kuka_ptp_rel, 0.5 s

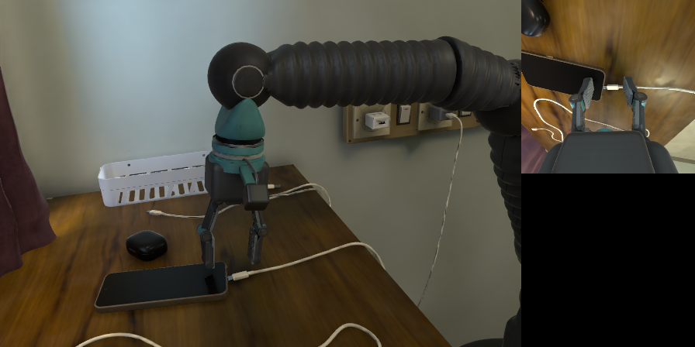R joints -46 17 69 0 86 86, 454 415 780, 9 10 -99, -63 -77 -14, 50. Torso joints 97. Camera 123 829 1100, 52 -77 -37, -84 -53 -6

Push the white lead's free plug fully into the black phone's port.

PTP_REL {A1 0.05, A2 -1.45, A3 3.66, A4 0.45, A5 -3.73, A6 0.10}
